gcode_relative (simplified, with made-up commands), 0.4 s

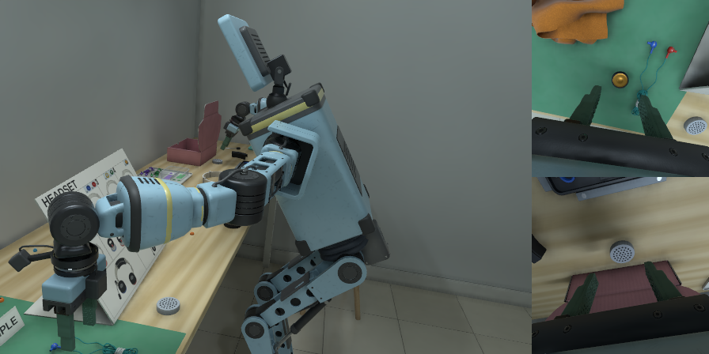R 458 -610 92, 38 2 -92, -5 100 0, 70. L 319 804 92, -1 0 -100, 6 -100 0, 56. Base. Camera -54 1342 586, 14 -94 -30, -98 -18 10

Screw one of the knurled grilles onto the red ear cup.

T2 G91 G1 X-4.1 Y-1.0 Z-50.7 A0.2 B-0.4 C0.0 S55.7
